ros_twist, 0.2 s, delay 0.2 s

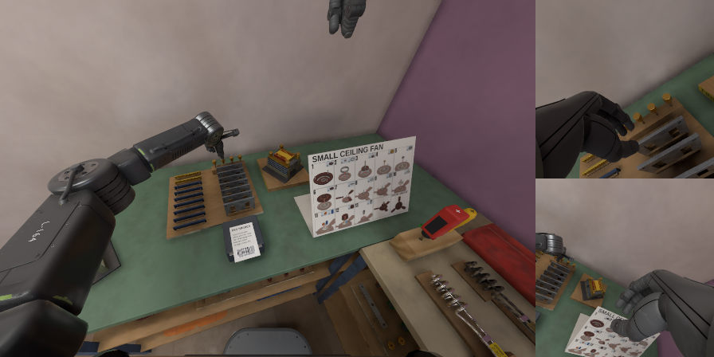R 398 -77 1442, 0 -1 -100, 100 0 0, 14, tips 12 26 104, 20 53 105, 5 52 105, -8 34 55, -18 33 50. L 697 194 1012, 0 -10 -100, -92 -40 4, 14, tips 13 -26 105, 20 -52 106, 5 -53 105, -9 -34 56, -18 -33 50. Base. Head 0 46. Camera 130 11 1463, 70 -1 -72, 0 -100 1

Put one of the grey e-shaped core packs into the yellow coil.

right_twist: {linear: {x: -0.002, y: -0.001, z: 0.001}, angular: {x: 0.00, y: 0.00, z: 0.00}}
right_gripper: {position: 0.014}
right_thumb: {thumb_x: 0.000, thumb_y: 0.000, thumb_z: 0.000}
right_index: {index_x: 0.000, index_y: 0.000, index_z: 0.000}
right_middle: {middle_x: 0.000, middle_y: 0.000, middle_z: 0.000}
right_ring: {ring_x: 0.000, ring_y: 0.000, ring_z: 0.000}
right_little: {little_x: 0.000, little_y: 0.000, little_z: 0.000}
left_twist: {linear: {x: -0.001, y: -0.001, z: 0.001}, angular: {x: 0.00, y: 0.00, z: 0.00}}
left_gripper: {position: 0.014}
left_thumb: {thumb_x: 0.000, thumb_y: 0.000, thumb_z: 0.000}
left_index: {index_x: 0.000, index_y: 0.000, index_z: 0.000}
left_middle: {middle_x: 0.000, middle_y: 0.000, middle_z: 0.000}
left_ring: {ring_x: 0.000, ring_y: 0.000, ring_z: 0.000}
left_little: {little_x: 0.000, little_y: 0.000, little_z: 0.000}
cmd_vel: {linear: {x: 0.000, y: -0.001}, angular: {z: 0.00}}
head: {pan: 0.00, tilt: 0.00}
